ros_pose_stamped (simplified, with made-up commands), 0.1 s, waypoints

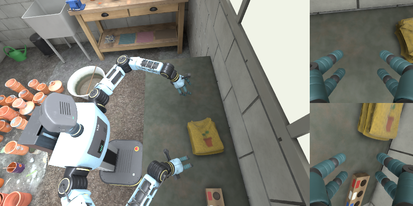R 578 -104 959, 55 25 -80, 73 32 60, 50, tips 19 -33 131, 19 33 131, -19 33 131, -19 -33 131. L 611 363 977, 57 -3 -82, -5 -100 0, 59, tips 19 37 131, 19 -38 131, -19 -37 131, -19 37 131. Base. Camera 524 -217 1805, -13 49 -86, 99 6 -11
right_pose: {position: {x: 0.5779, y: -0.1038, z: 0.9587}, orientation: {x: 0.517, y: 0.796, z: 0.266, w: 0.170}}
right_gripper: {position: 0.0498}
right_thumb: {thumb_x: 0.0186, thumb_y: -0.0332, thumb_z: 0.1307}
right_index: {index_x: 0.0186, index_y: 0.0328, index_z: 0.1308}
right_middle: {middle_x: -0.0186, middle_y: 0.0329, middle_z: 0.1308}
right_ring: {ring_x: -0.0186, ring_y: -0.0333, ring_z: 0.1315}
left_pose: {position: {x: 0.6105, y: 0.3626, z: 0.9765}, orientation: {x: 0.954, y: -0.026, z: 0.299, w: 0.006}}
left_gripper: {position: 0.0590}
left_thumb: {thumb_x: 0.0188, thumb_y: 0.0374, thumb_z: 0.1309}
left_index: {index_x: 0.0186, index_y: -0.0378, index_z: 0.1309}
left_middle: {middle_x: -0.0186, middle_y: -0.0375, middle_z: 0.1310}
left_ring: {ring_x: -0.0186, ring_y: 0.0374, ring_z: 0.1309}
base: {forward: 0.0000, left: 0.0000, turn_left: 0.000}

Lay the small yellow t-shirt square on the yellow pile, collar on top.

finished: true
